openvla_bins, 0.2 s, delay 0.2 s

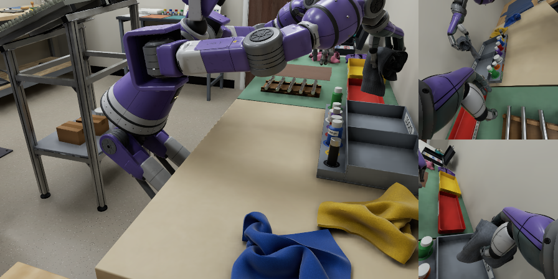R 507 -227 1001, 17 83 53, 86 -39 33, 31, tips 15 23 124, 21 69 125, 4 68 125, -13 64 122. L 416 -302 1284, 0 89 45, -26 -43 86, 42, tips 15 -18 124, 24 -75 125, 6 -76 125, -10 -40 66. Base. Camera 455, 0 -89 -45

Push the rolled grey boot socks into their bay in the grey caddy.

139 138 131 128 131 127 79 128 128 128 128 128 128 128 128 128 128 128 128 128 128 128 128 128 128 112 128 128 128 128 128 128 128 128 128 128 128 128 128 128 128
